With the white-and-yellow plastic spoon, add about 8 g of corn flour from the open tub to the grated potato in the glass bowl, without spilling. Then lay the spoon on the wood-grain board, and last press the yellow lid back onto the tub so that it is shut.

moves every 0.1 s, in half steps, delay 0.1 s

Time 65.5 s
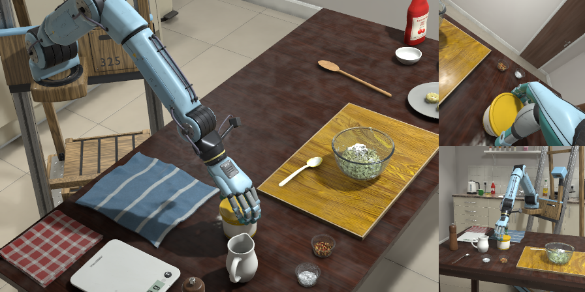C538 R496804581501600501570500429094t514491624i521600625m504601626r488595622l472596607e418693649

R499498502500500500500
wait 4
R499498502500500500500
hold
hold
hold
R499502502t500518503i500488502m500496500r500498500
R499514502498500499500t500503501i500498501m500499500r500499500l500501500
R499522502496500499500t500499500i500501500m500501500r500501500
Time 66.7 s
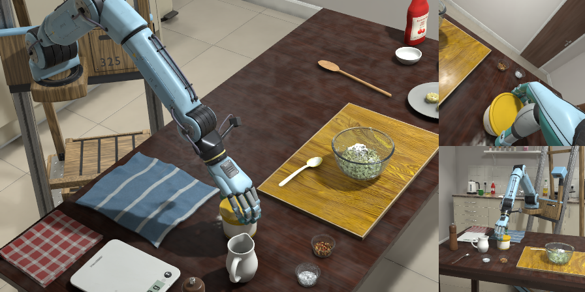C538 R496804581501600502570501429094t514492624i521600625m504601626r487595622l472596607e418693648

hold
Rt500501500i500501500m500501500r500502500l500501500
Rm500502500r500502500l500502499
Rt500499500i500501501m500505500r500504500l500503498
Rt501494497i500508497m500508497r500508500l500507496
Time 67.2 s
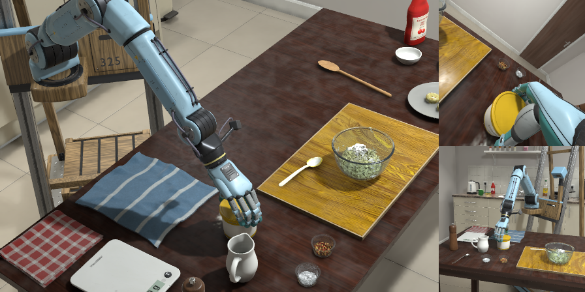C538 R496806581501600500570499429096t514488623i521604624m504603626r487597622l472597606e419694649

Rt501490494i500512494m500510495r500516496l500512493
Rt501488492i500517490m500511493r500513495l499516490
Rt498492495i500509494m500509494r500513493l500513492
Rt500497498i500503498r500508495
Rm500502499l499505496
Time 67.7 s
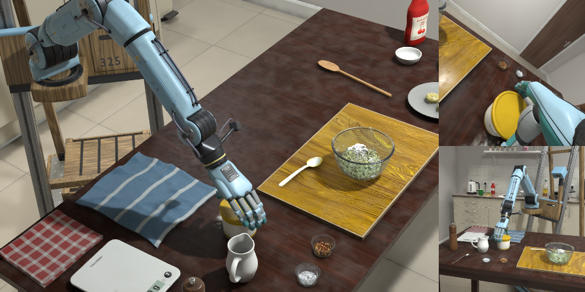C538 R496807581501600500570499429096t515475616i521620616m504617619r487614617l472611598e420694649

Rl499504497
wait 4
R499494502
R499488502
R497478501
R497464503501500498500
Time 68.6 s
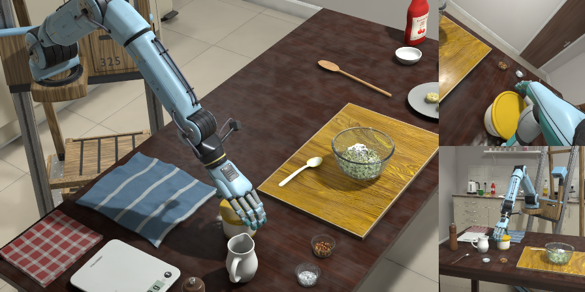C538 R496807581501600500570499429096t515476616i521619617m504619618r487620614l472616593e419694649

R493450506497500497500
R489434513492500493500
R481422523488500487500
R469418533480500480500
R461416543476500474500
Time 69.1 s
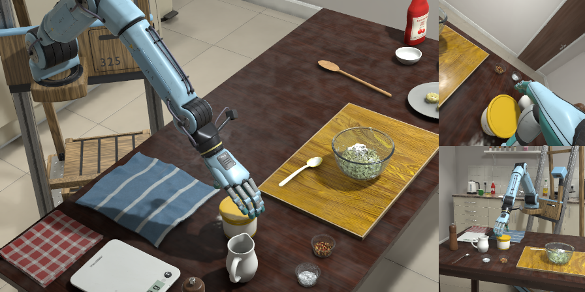C538 R495797583504600497570495429096t515476616i521619617m504619618r487620614l472616593e416688653

R452416548471500470500
R452418550469500469500
R453426547471500470500
R459436540474500473500
R467452531480500480500
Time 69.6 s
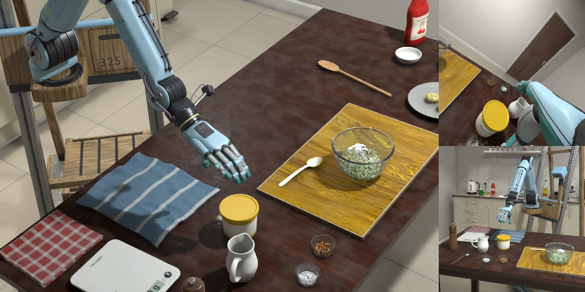C538 R487781590523595479567469432096t515476616i521619617m504619618r487620614l472616593e411673669

R479468522486500486500
R487482512
hold
hold
hold
